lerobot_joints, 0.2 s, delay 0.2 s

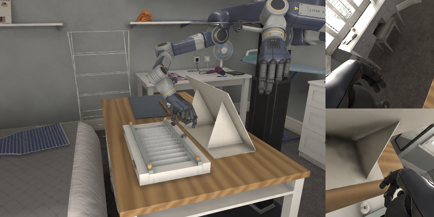R joints 14 74 -97 64 -63 67 96, 448 35 104, 0 2 -100, -54 84 2, 43, tips 18 10 120, 17 90 124, 5 48 100, -10 41 66, -21 39 59. L joints 85 97 -74 122 68 -94 80, 398 379 327, 0 0 -100, -70 -71 0, 21, tips 14 -29 124, 24 -65 126, 6 -65 125, -10 -40 66, -21 -39 60. Torso joints 638. Base. Camera 966 837 490, -44 -84 -31, -88 47 -2
{"right_j1.pos": 14.3, "right_j2.pos": 73.8, "right_j3.pos": -97.4, "right_j4.pos": 63.9, "right_j5.pos": -62.9, "right_j6.pos": 66.9, "right_j7.pos": 96.4, "right_grip.pos": 45, "right_thumb_x.pos": 18.2, "right_thumb_y.pos": 10.4, "right_thumb_z.pos": 119.8, "right_index_x.pos": 16.8, "right_index_y.pos": 89.7, "right_index_z.pos": 123.5, "right_middle_x.pos": 5.0, "right_middle_y.pos": 48.0, "right_middle_z.pos": 99.6, "right_ring_x.pos": -10.2, "right_ring_y.pos": 40.7, "right_ring_z.pos": 65.5, "right_little_x.pos": -21.4, "right_little_y.pos": 39.0, "right_little_z.pos": 59.3, "left_j1.pos": 85.2, "left_j2.pos": 97.0, "left_j3.pos": -74.1, "left_j4.pos": 121.8, "left_j5.pos": 67.6, "left_j6.pos": -94.1, "left_j7.pos": 79.6, "left_grip.pos": 22, "left_thumb_x.pos": 14.5, "left_thumb_y.pos": -28.9, "left_thumb_z.pos": 124.3, "left_index_x.pos": 23.6, "left_index_y.pos": -65.5, "left_index_z.pos": 125.6, "left_middle_x.pos": 6.2, "left_middle_y.pos": -65.1, "left_middle_z.pos": 125.4, "left_ring_x.pos": -9.9, "left_ring_y.pos": -40.2, "left_ring_z.pos": 66.1, "left_little_x.pos": -21.0, "left_little_y.pos": -39.2, "left_little_z.pos": 59.9, "t1.pos": 637.9, "forward.pos": 0.0, "left.pos": 0.0, "turn_left.pos": 0.0}

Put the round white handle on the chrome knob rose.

{"right_j1.pos": 14.3, "right_j2.pos": 73.8, "right_j3.pos": -97.4, "right_j4.pos": 63.9, "right_j5.pos": -62.9, "right_j6.pos": 67.0, "right_j7.pos": 96.4, "right_grip.pos": 100, "right_thumb_x.pos": 15.9, "right_thumb_y.pos": -11.1, "right_thumb_z.pos": 123.2, "right_index_x.pos": 23.7, "right_index_y.pos": 106.2, "right_index_z.pos": 124.3, "right_middle_x.pos": 6.1, "right_middle_y.pos": 105.5, "right_middle_z.pos": 125.2, "right_ring_x.pos": -10.4, "right_ring_y.pos": 40.5, "right_ring_z.pos": 65.0, "right_little_x.pos": -21.1, "right_little_y.pos": 39.3, "right_little_z.pos": 58.9, "left_j1.pos": 85.1, "left_j2.pos": 97.0, "left_j3.pos": -74.1, "left_j4.pos": 121.8, "left_j5.pos": 67.6, "left_j6.pos": -94.1, "left_j7.pos": 79.6, "left_grip.pos": 22, "left_thumb_x.pos": 14.6, "left_thumb_y.pos": -28.8, "left_thumb_z.pos": 124.3, "left_index_x.pos": 23.5, "left_index_y.pos": -65.4, "left_index_z.pos": 125.6, "left_middle_x.pos": 6.2, "left_middle_y.pos": -65.2, "left_middle_z.pos": 125.4, "left_ring_x.pos": -9.9, "left_ring_y.pos": -40.2, "left_ring_z.pos": 65.6, "left_little_x.pos": -20.7, "left_little_y.pos": -39.2, "left_little_z.pos": 60.0, "t1.pos": 637.9, "forward.pos": 0.0, "left.pos": 0.1, "turn_left.pos": 0.0}
